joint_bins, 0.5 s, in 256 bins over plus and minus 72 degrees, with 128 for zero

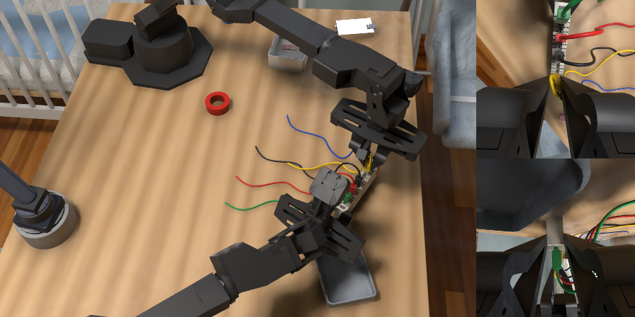R joints 49 66 34 34 29 -41, 516 134 33, 32 77 -55, -92 38 0, 19. L joints 28 45 47 -2 88 98, 550 213 80, 1 3 -100, -93 36 0, 11. Camera 527 -341 833, -22 55 -81, 96 27 -8

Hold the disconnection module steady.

128 128 128 128 128 128 57 128 128 128 128 129 129 25
